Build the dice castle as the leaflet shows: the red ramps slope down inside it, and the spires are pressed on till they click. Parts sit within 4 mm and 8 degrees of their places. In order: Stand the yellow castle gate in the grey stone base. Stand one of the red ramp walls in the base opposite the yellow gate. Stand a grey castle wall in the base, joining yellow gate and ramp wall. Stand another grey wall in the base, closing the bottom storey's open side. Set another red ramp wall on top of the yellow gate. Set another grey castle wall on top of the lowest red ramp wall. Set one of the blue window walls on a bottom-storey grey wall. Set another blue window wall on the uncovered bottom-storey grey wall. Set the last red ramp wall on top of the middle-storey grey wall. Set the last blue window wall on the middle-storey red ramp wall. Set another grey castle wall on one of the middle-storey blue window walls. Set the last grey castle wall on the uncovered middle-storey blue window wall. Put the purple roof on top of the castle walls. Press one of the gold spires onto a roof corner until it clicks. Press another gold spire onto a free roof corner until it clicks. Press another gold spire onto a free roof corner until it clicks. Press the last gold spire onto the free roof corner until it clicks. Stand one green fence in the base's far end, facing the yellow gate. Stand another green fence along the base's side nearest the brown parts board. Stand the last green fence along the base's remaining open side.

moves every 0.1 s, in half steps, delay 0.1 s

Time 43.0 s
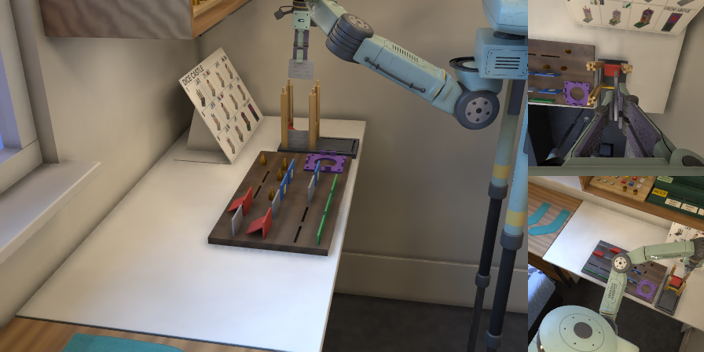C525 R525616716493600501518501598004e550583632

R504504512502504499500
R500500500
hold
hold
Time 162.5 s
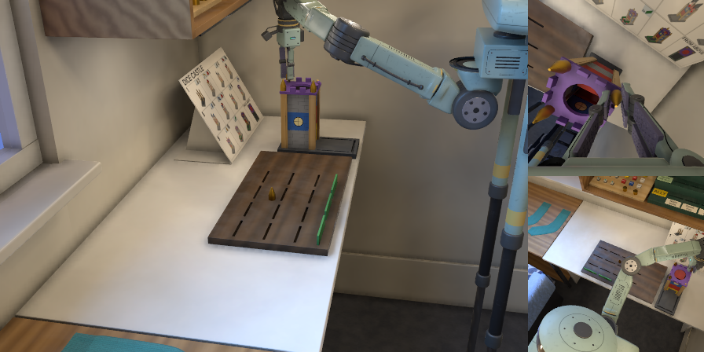C525 R516631723500600500471500596017e550587641

hold
hold
R500510500
R500520500
R500524500
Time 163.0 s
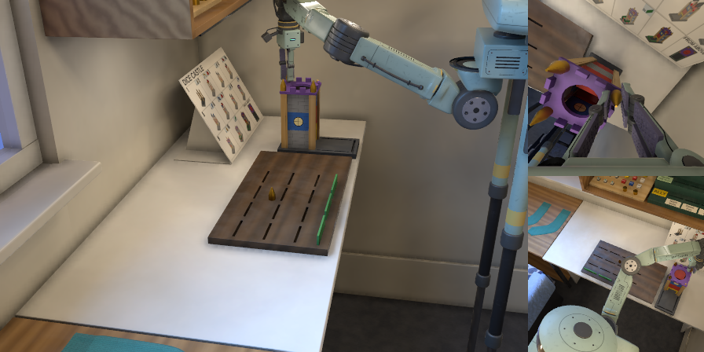C525 R516633723500600500472500596017e550587641

R500526500
R500528500
hold
hold
R498512501
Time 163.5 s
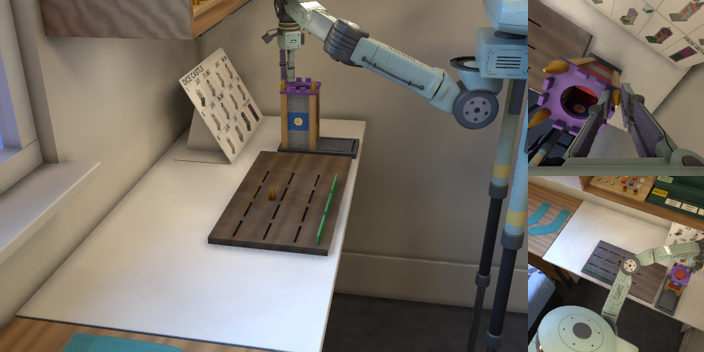C525 R516633723499600501471499596017e549588640

R498500501
R500496500
R500494500
hold
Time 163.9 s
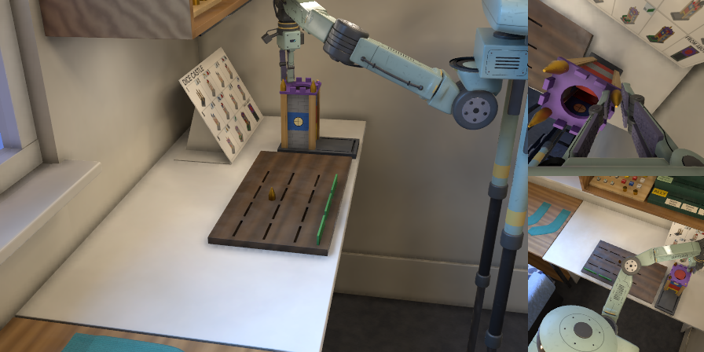C525 R516633723500600500472501596016e549588641

hold
R500494500500498500510
R500494500500498500508
hold
hold
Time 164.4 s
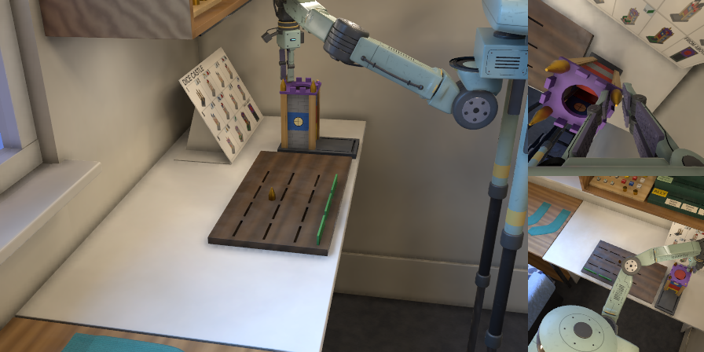C525 R516632723500600499471501596024e550587641

R500490500
R500464500
R500442496501502502507
R500434487501504502500
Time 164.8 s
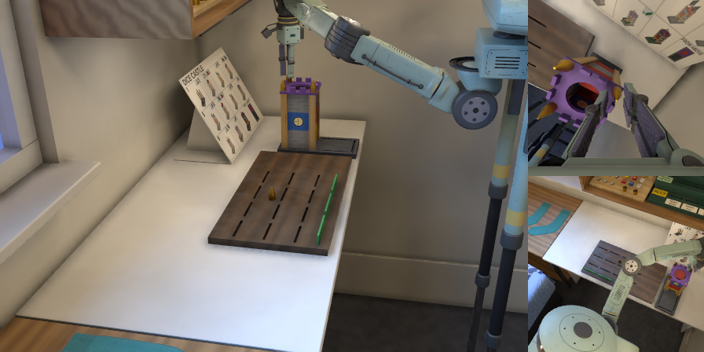C525 R516627723500600500471500596025e550586642

R496444462500508500500
R494468427499516498500
R490492402500520500500
R489510391500524500500e487512392
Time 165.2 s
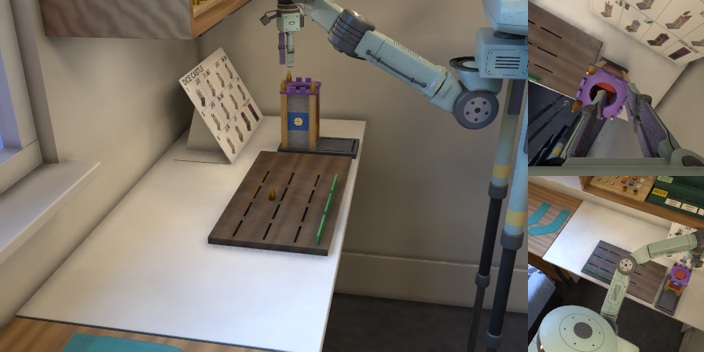C525 R515618712500600500479500598032e552581636

R487522392499524498500e484532398
R483532396499524498500e490536402
R481542397500526500500
R481548402499526498500
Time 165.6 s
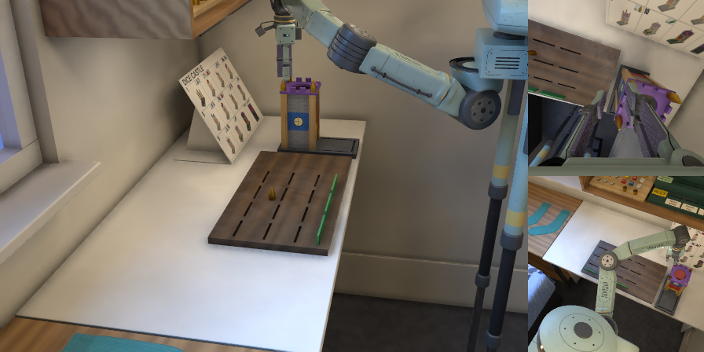C525 R511623689499600500497500600032e549585613

R479554403499526498500
R479556407499528498500
R482558408500528500500e519526423
R485558409500526500500
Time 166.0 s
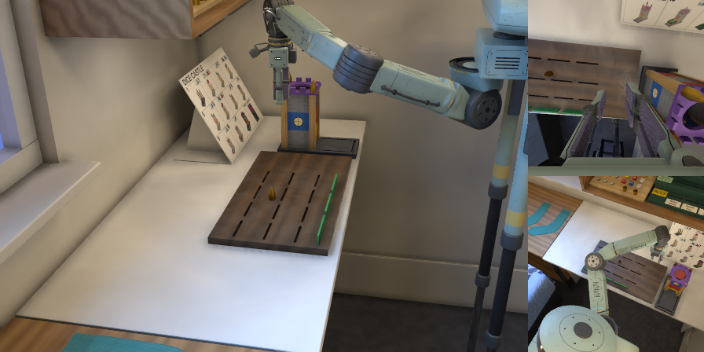C525 R507634669500600500517500599032e551593594

R485558406498526501500
R486556408500528500500
R490556406499528498500
R490558406499528498500
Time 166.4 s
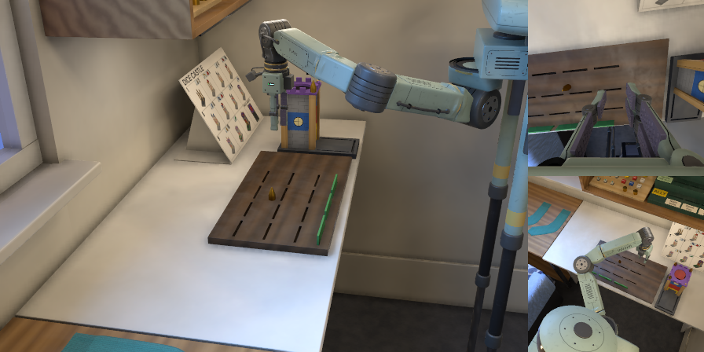C525 R504647649500600501537500593032e556600578

R490558406498528501500
R488556407500528500500
R489558404500528500500
R489558409500528500500
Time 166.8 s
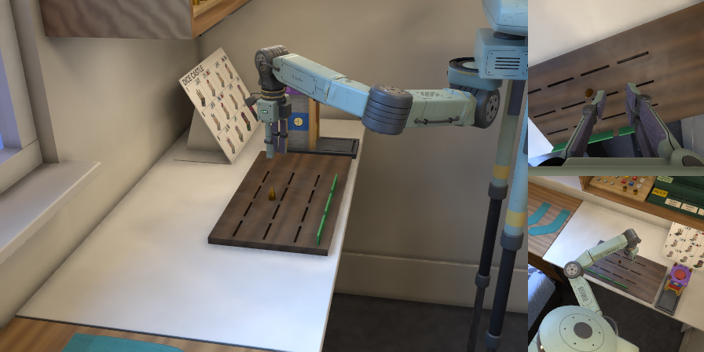C525 R501659629500600500555500583032e563608565

R489552418498524501500
R491540435498518501500
R496526457500512500500
R500512482500506500500
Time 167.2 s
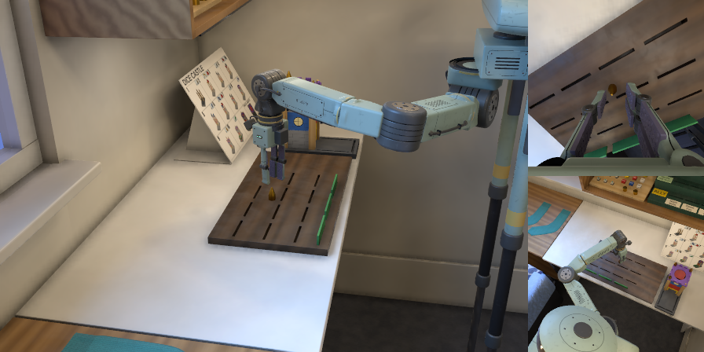C525 R499669613500600500568500573032e569615557

R498502496
hold
hold
hold
R501520502
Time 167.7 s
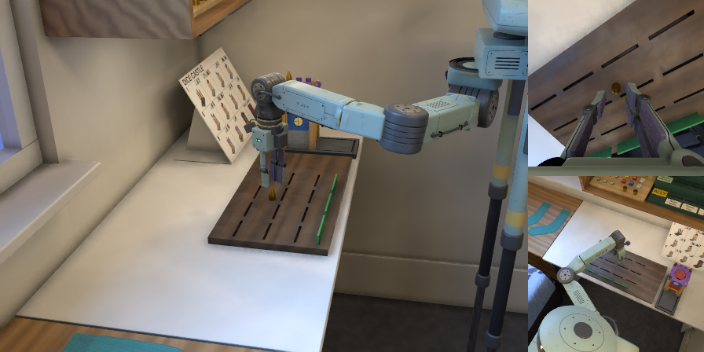C525 R499670611500600500569500572032e570616556

R500540500
R500550500
R500546500
R502530499
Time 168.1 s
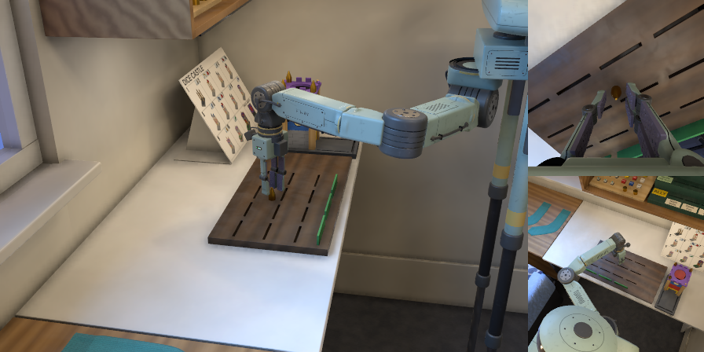C525 R499677611500600500569500572032e570619556

hold
hold
R500500500500500500468
hold
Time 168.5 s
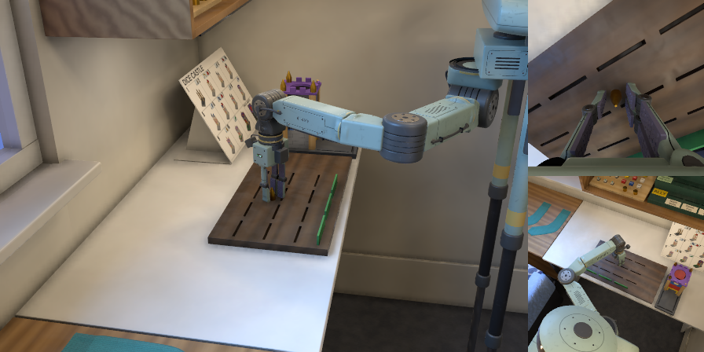C525 R499680611500600500569500572032e570621555

hold
hold
hold
hold
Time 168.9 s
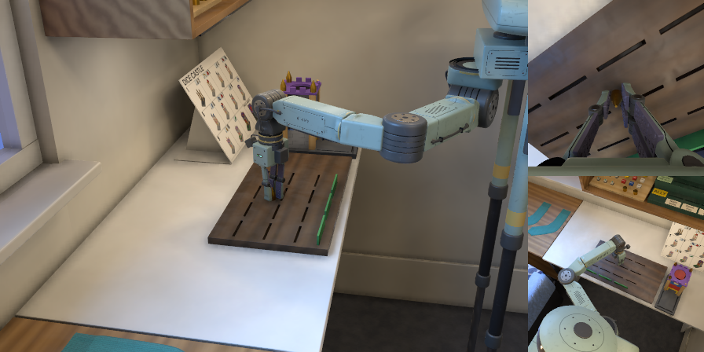C525 R499680611500600500569500572017e570621555

hold
hold
R501496502
R502476504
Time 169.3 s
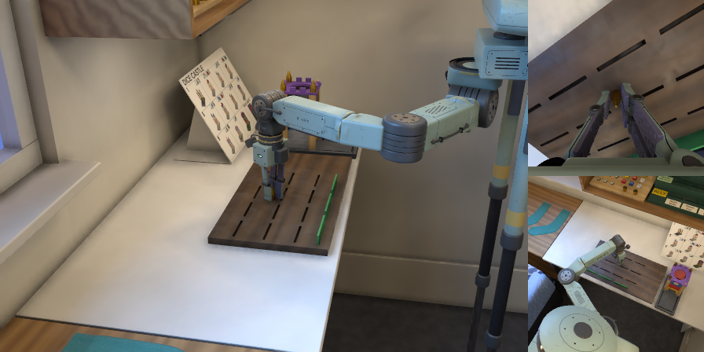C525 R499680611500600500569500572017e570621555

R505454511
R519438533500502500500
R531432556500504500500
R540434569500506500500
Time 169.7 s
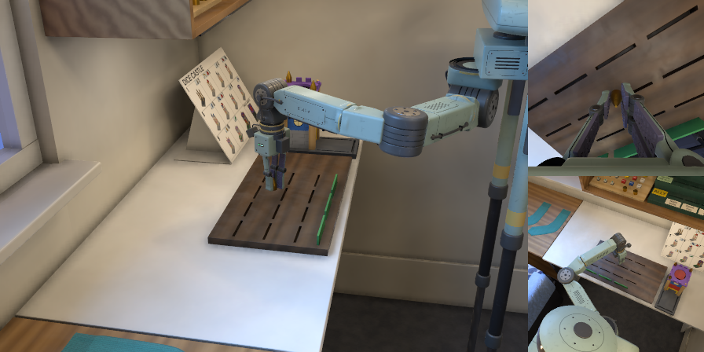C525 R501672615500600500570500572016e570616556

R543440575499506498500e481472523
R546442580499506498500
R546444580502506499500
R545444578502504499500
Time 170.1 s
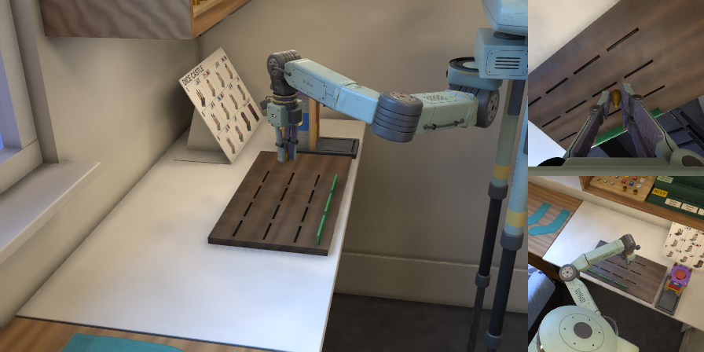C525 R510659630500600499573501569016e567609561

R542444577502504499500
R542444577500506500500
R543444579500506500500
R546444580499506498500
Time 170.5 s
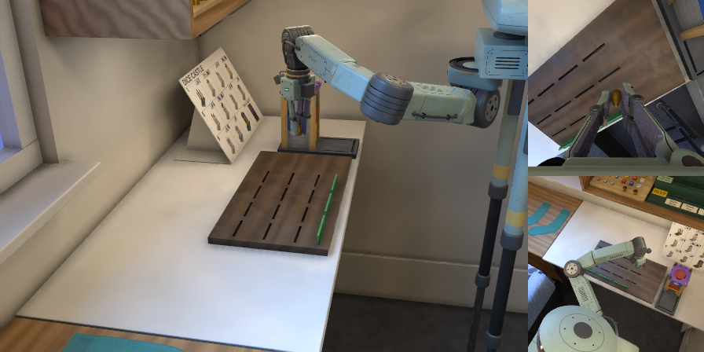C525 R520647647499600500575501566016e562602568

R546446580501504497500
R547448582502504499500
R548452581500506500500
R549456587500506500500
